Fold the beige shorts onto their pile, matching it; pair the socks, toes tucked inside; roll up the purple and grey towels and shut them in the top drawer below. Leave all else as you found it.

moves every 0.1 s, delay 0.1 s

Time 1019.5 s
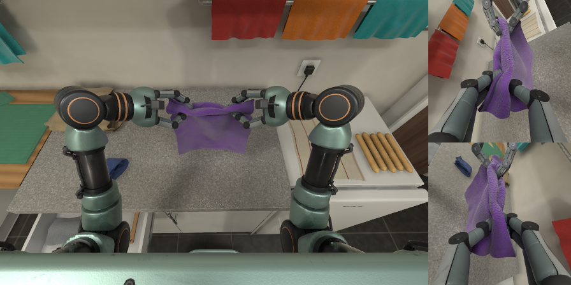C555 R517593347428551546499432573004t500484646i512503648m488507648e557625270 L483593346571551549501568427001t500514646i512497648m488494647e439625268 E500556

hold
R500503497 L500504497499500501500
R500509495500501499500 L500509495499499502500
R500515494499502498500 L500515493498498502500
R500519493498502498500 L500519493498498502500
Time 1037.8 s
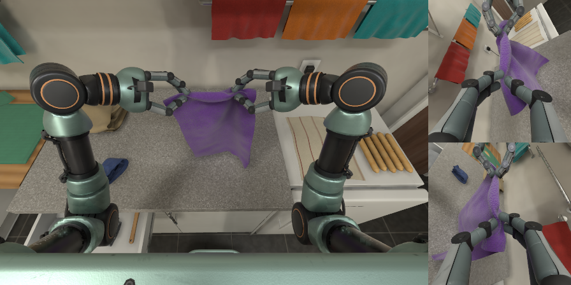C555 R518580347424546546499428570003t500489646i512506647m488512647e564621279 L482580346575546548501572430001t500516645i512500647m488495646e431620277 E500556

hold
hold
hold
hold
hold
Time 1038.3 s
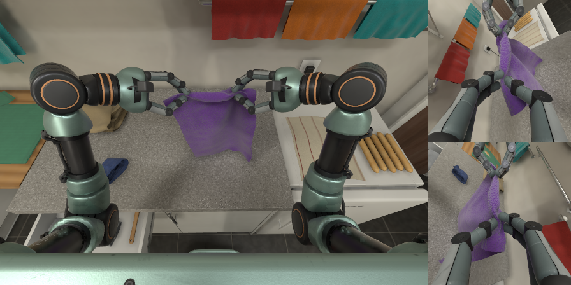C555 R518580347424546546499428570003t500489646i512506647m488512647e564621279 L482580346575546548501572430001t500516645i512500647m488495646e431620277 E500556

hold
hold
hold
hold
hold
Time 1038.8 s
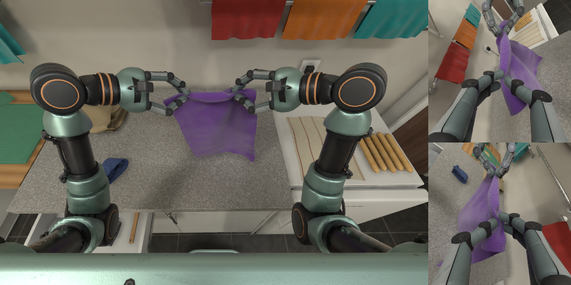C555 R518580347424546546499428570003t500489646i512506647m488512647e564621279 L482580346575546548501572430001t500516645i512500647m488495646e431620277 E500556

hold
hold
hold
hold
hold
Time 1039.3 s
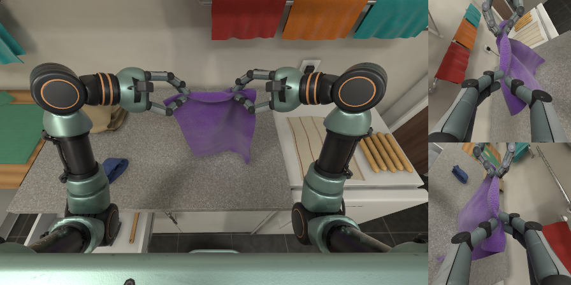C555 R518580347424546546499428570003t500489646i512506647m488512647e564621279 L482580346575546548501572430001t500516645i512500647m488495646e431620277 E500556

hold
hold
hold
hold
hold
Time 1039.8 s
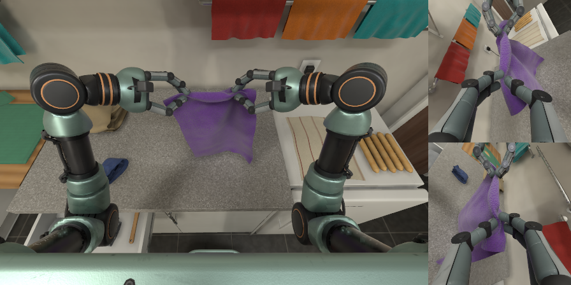C555 R518580347424546546499428570003t500489646i512506647m488512647e564621279 L482580346575546548501572430001t500516645i512500647m488495646e431620277 E500556

hold
hold
hold
hold
hold
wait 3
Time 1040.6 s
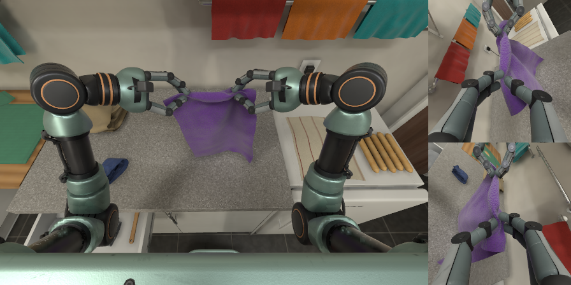C555 R518580347424546546499428570003t500489646i512506647m488512647e564621279 L482580346575546548501572430001t500516645i512500647m488495646e431620277 E500556

hold
hold
hold
hold
hold
hold
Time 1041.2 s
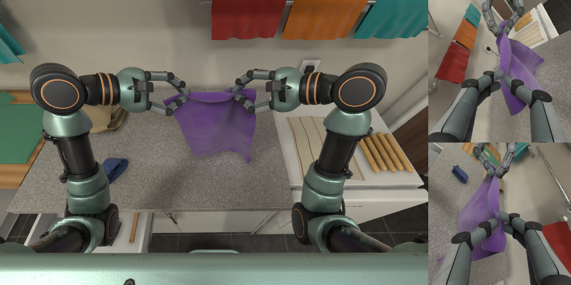C555 R518580347424546546499428570003t500489646i512506647m488512647e564621279 L482580346575546548501572430001t500516645i512500647m488495646e431620277 E500556

hold
hold
hold
hold
hold
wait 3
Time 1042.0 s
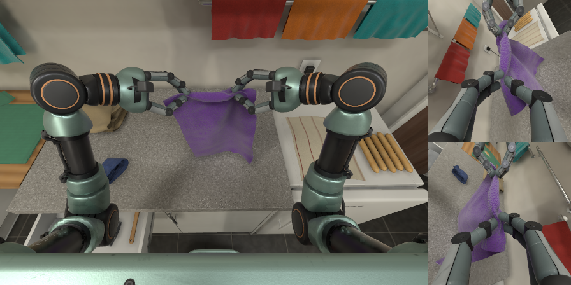C555 R518580347424546546499428570003t500489646i512506647m488512647e564621279 L482580346575546548501572430001t500516645i512500647m488495646e431620277 E500556

hold
hold
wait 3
R500503499
R501509499500501500500 L500500499501499501500
R501515500500502499500 L500502501501498502500
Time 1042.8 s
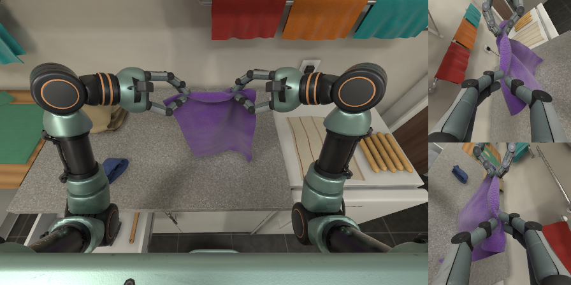C555 R518581347424546546499428570003t500489646i512506647m488512647e564622278 L482580346575546548501572430001t500516645i512500647m488495646e432621277 E500556

R500517501501502498500 L500505502500498502500
R500519503501502497500 L500509505499498502500
R499518505500503497500 L500513508500497503500
R500517508500504497500 L500515511500496503500
R500516509500503497500 L501516511500497503500
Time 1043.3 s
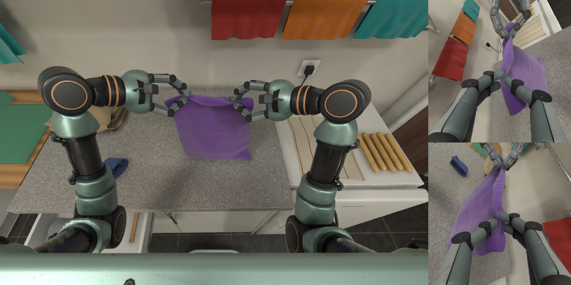C555 R518590349428549549499428569003t500489646i512506647m488512647e558625271 L482585349571549551501572431001t500516645i512500647m488495646e439622275 E500556

R500515510500503497500 L501515512500497503500
R500513511500503497500 L500513513501497503500
R500511512500503497500 L500512515500497503500
R500510513 L500512515500497503500
R500511514500502498500 L500513515500497503500
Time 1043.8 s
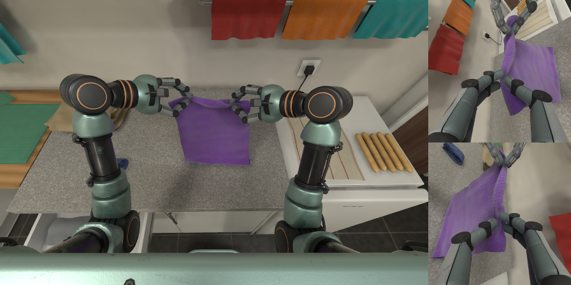C555 R518598356433552553499428570003t500489646i512506647m488512647e552625270 L482592357565552555501572430001t500516645i512500647m488495646e446623275 E500556

R501512514 L500514514500497503500
R500512512500501499500 L500514513500497503500
R500512511500501499500 L500514512501497502500
R500513510500501499500 L500515512501497502500
R500514510500501499500 L500515512500498502500
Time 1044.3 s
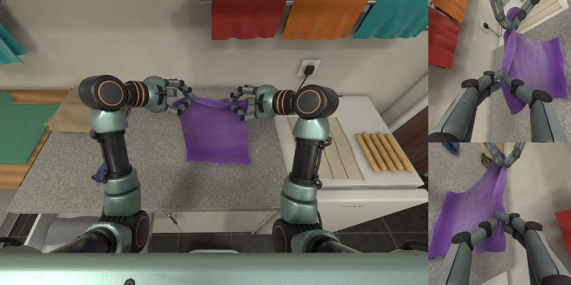C555 R518606363435554554498429570003t500489646i512506647m488512647e552624270 L482601366560555558501572431001t500516645i512500647m488495646e450623273 E500556

R500514510500501499500 L500515512500498502500
R500514511500501499500 L500515512500498502500
R500514510500502498500 L500515511500498502500
R500514509 L500515511500498502500
R500511507 L499512508
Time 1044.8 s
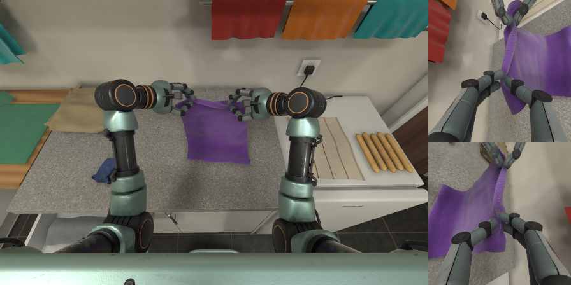C555 R517613369437556555498429570003t500489646i512506647m488512647e551624270 L482609372556557559501572430001t500516645i512500647m488495647e453623273 E500556

R501508505 L499508505501499501500
hold
hold
L500499499
L500499499
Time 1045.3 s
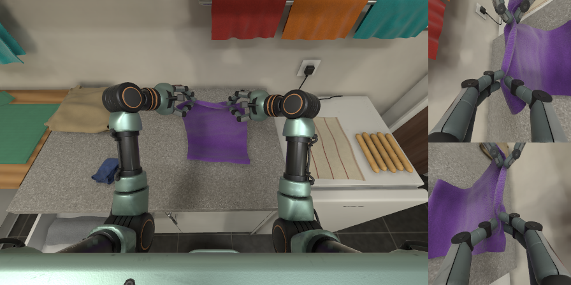C555 R518616371438556555498429570003t500489646i512506647m488512647e552624270 L482612374555558560501572431001t500516645i512500647m488495647e453623273 E500556

R500499499
hold
hold
hold
hold
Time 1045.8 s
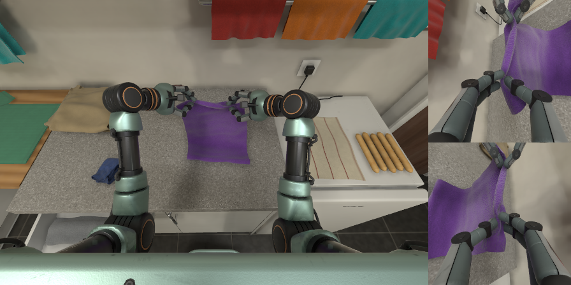C555 R518616371438556555498429570003t500489646i512506647m488512647e552624270 L482612374555558560501572431001t500516645i512500647m488495647e453623273 E500556

B505500501
B515499502
B522499503
B519499503
hold
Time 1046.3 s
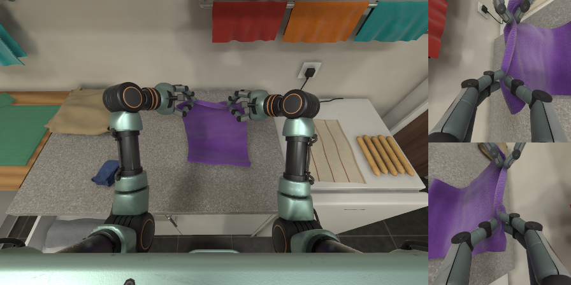C555 R518616372438556555498429570003t500489646i512506647m488512647e552624273 L482612375555558561501572431001t500516645i512500647m488495647e453623275 E500556

hold
hold
hold
hold
hold
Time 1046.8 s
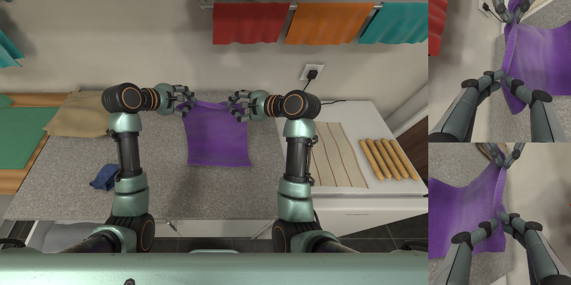C555 R518615371438555555498428570003t500489646i512506647m488512647e552624272 L482612374555557561501572431001t500516645i512500647m488495647e453623274 E500556

hold
hold
hold
hold
hold
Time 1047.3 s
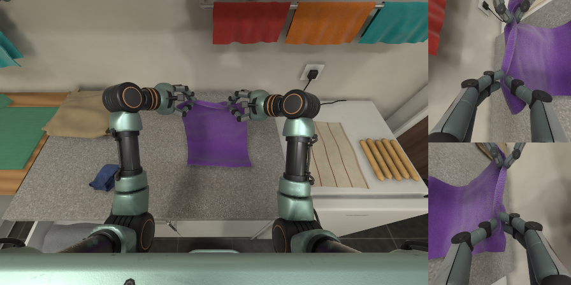C555 R518616371438556555498429570003t500489646i512506647m488512647e552624270 L482612374555558560501572431001t500516645i512500647m488495647e453623272 E500556

hold
R500500501
hold
hold
hold
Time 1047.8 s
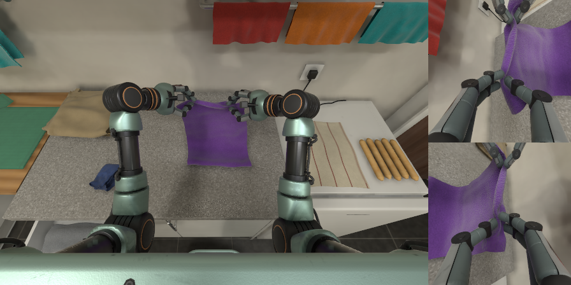C555 R518616371438556555498429570003t500489646i512506647m488512647e552624270 L482612374555558560501572431001t500516645i512500647m488495647e453623273 E500556

hold
L500499499
hold
R500501501 L500502502
R501504503500501499500 L500505504
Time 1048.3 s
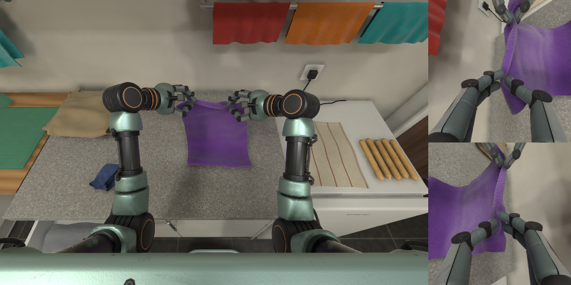C555 R517616371438556555498429570003t500489646i512506647m488512647e552624271 L482613374555558560501572431001t500516645i512500647m488495647e453623273 E500556

R501509506500502498500 L501509507
R500512509501502498500 L501512510500499501500
R500513510501502498500 L501514512
R501513510501503498500 L501515512500499501500
R501512510 L501514511500499501500
